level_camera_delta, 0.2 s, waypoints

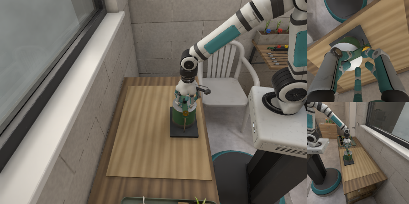R 122 669 657, 0 100 0, -100 0 -3, 40, tips 0 -28 146, 26 -9 147, 17 23 146, -16 23 147, -27 -9 146. Base. Camera 903, -5 70 71, 100 6 0

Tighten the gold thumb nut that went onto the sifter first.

R498505483500457500499t500500500i500500499m500500500r500500500l500500500 B500500500
